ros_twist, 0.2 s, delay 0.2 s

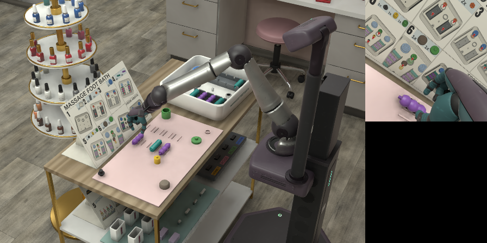R 640 233 73, -1 0 -100, 100 1 -1, 20, tips 15 23 124, 15 71 126, 6 44 74, -10 41 66, -21 39 60. Base. Camera -449 1700 1474, 41 -69 -60, -86 -51 0

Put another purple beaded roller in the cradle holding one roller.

twist: {linear: {x: 0.001, y: -0.005, z: 0.000}, angular: {x: 0.00, y: 0.00, z: 0.00}}
gripper: {position: 0.020}
thumb: {thumb_x: 0.000, thumb_y: 0.000, thumb_z: 0.000}
index: {index_x: 0.000, index_y: 0.000, index_z: 0.000}
middle: {middle_x: 0.000, middle_y: 0.000, middle_z: 0.000}
ring: {ring_x: 0.000, ring_y: 0.000, ring_z: 0.000}
little: {little_x: 0.000, little_y: 0.000, little_z: 0.000}
cmd_vel: {linear: {x: 0.000, y: 0.000}, angular: {z: 0.00}}
